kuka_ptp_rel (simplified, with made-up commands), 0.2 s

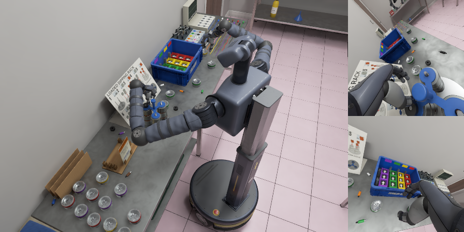R joints 64 68 -39 115 68 -89 45, 519 -332 313, 1 10 -100, 100 -10 0, 42, tips 15 18 125, 24 75 126, 6 75 125, -10 40 66, -22 39 60. L joints 60 54 -53 102 92 -72 -28, 522 200 191, 0 0 -100, -38 92 0, 45, tips 23 -16 125, 24 -75 126, 6 -76 125, -10 -40 66, -21 -39 59. Torso joints 725. Base. Camera -439 881 1305, 50 -45 -74, -70 -71 -4

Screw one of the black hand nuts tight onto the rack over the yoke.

R: PTP_REL {A1 -0.06, A2 0.13, A3 0.06, A4 0.04, A5 0.09, A6 0.08, A7 -0.03}
R: GRIP(42.1)
L: PTP_REL {A1 0.36, A2 0.04, A3 0.22, A4 0.27, A5 0.14, A6 -0.47, A7 0.40}
L: GRIP(49.9)
L: SET_thumb({thumb_x -4.5, thumb_y -2.0, thumb_z 0.1})
